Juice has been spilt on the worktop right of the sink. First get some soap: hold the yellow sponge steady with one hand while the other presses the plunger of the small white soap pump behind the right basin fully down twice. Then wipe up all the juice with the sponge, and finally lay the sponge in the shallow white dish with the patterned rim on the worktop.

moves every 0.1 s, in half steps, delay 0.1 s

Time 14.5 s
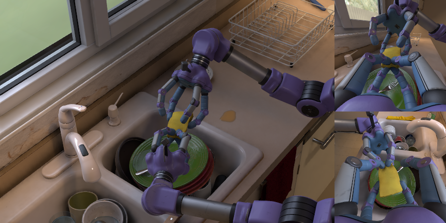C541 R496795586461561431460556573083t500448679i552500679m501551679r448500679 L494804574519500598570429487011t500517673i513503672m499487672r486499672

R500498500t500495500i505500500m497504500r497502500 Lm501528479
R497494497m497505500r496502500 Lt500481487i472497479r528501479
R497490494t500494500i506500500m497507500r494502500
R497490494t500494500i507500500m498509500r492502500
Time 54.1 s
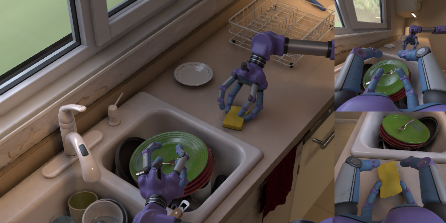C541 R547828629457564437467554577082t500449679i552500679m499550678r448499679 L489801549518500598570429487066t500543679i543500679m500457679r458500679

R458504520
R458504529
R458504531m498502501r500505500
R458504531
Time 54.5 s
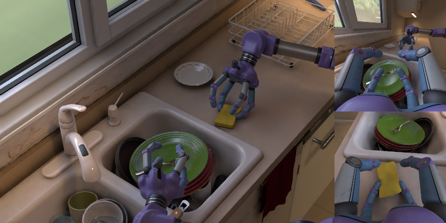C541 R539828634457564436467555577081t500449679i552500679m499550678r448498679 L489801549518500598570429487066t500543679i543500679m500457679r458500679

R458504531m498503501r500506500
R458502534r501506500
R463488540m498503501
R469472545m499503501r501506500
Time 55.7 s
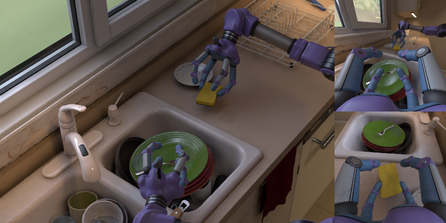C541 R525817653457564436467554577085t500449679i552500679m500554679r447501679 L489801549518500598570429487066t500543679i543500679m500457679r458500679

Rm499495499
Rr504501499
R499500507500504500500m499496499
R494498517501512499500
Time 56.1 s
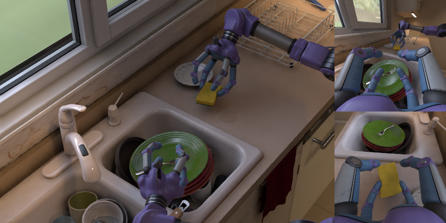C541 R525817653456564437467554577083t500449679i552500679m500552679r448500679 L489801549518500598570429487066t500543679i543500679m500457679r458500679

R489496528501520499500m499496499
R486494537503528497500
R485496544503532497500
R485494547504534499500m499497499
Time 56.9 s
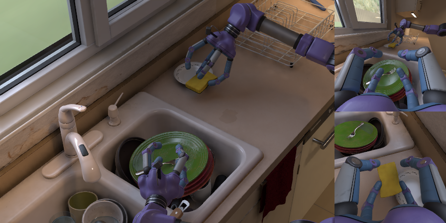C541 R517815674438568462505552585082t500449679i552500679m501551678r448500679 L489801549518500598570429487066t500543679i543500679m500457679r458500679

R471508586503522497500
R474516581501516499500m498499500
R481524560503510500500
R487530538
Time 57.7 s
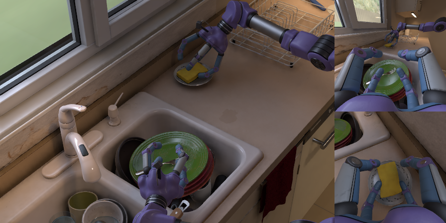C541 R511823693434569470516551585083t500449679i552500679m500552679r448500679 L489801549518500598570429487066t500543679i543500679m500457679r458500679

hold
hold
Rm498498500
Rt500494500i505500500m498503500r497502499
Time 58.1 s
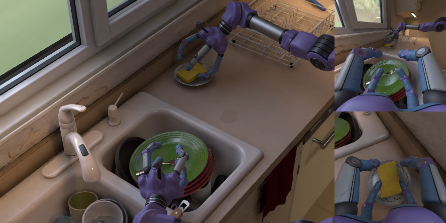C541 R511823693434569471516551585083t500449679i552500679m500552679r448500679 L489801549518500598570429487066t500543679i543500679m500457679r458500679

R496496499m498504500
R493490496i505500500m498505499r495501499
R493488496t500494500i507500499m498508499r492501499
R494492497t500494500i506500500m498508499r492501500
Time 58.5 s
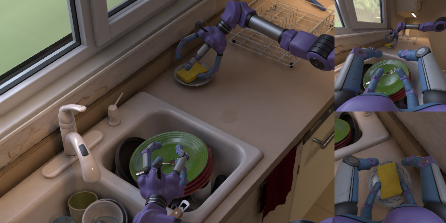C541 R510822692434570471516551585097t500442679i557500679m499559679r442500678 L489801549518500598570429487066t500543679i543500679m500457679r458500679

R496494499t500492500i508500500m499511500r489501500
R496494499t500494500i506500500m500509500r491501500
R499492499t500494500i506500500m502505500r494499500
R500490500m502501500r499499501
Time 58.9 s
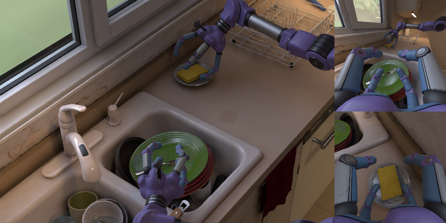C541 R509821692434569471516551585116t500434679i565500679m498569678r431501678 L489801549518500598570429487066t500543679i543500679m500457679r458500679

R501480501t500498500m501499500
R501468501
R504452501
R514440506499498501500
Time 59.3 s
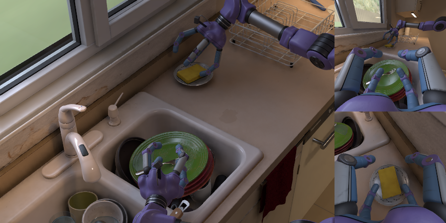C541 R509814692434569471516551585117t500432679i567500679m500569678r432500679 L489801549518500598570429487066t500543679i543500679m500457679r458500679

R531432514497496506500
R548430522496494507500
R560432525494492509500
R560434525494492511500
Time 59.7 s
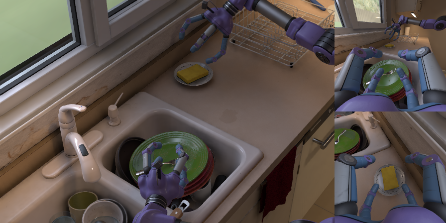C541 R518800696432566467511553584117t500432679i567500679m500569678r432500679 L489801549518500598570429487066t500543679i543500679m500457679r458500679

R550446521494494509500
R535460515497496506500
R518478507
R507494501499498501500
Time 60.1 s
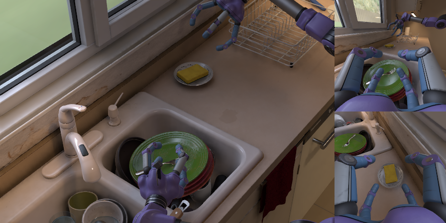C541 R526791699430562464506555583117t500432679i567500679m500569678r432500679 L489801549518500598570429487066t500543679i543500679m500457679r458500679

hold
hold
hold
hold
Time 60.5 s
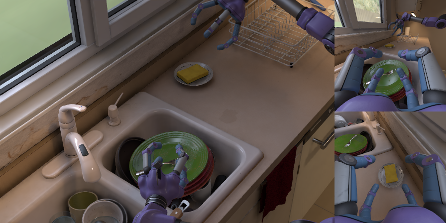C541 R526791699430562463505556583117t500432679i567500679m500569678r432500679 L489801549518500598570429487066t500543679i543500679m500457679r458500679

hold
hold
hold
hold
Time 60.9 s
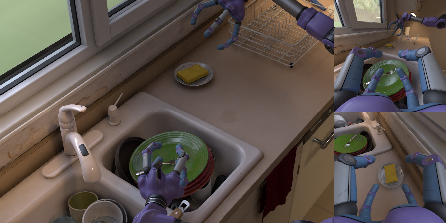C541 R526791699430562463505556583117t500432679i567500679m500569678r432500679 L489801549518500598570429487066t500543679i543500679m500457679r458500679

hold
hold
hold
hold
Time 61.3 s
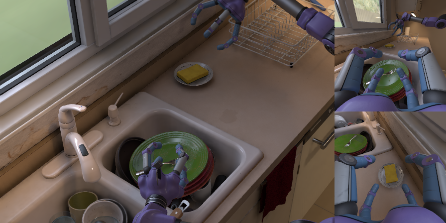C541 R526791699430562463505556583117t500432679i567500679m500569678r432500679 L489801549518500598570429487066t500543679i543500679m500457679r458500679

hold
hold
hold
hold
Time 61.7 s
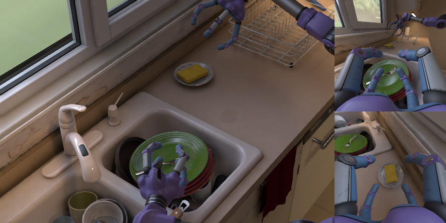C541 R526791699430562463505556583117t500432679i567500679m500569678r432500679 L489801549518500598570429487066t500543679i543500679m500457679r458500679

done
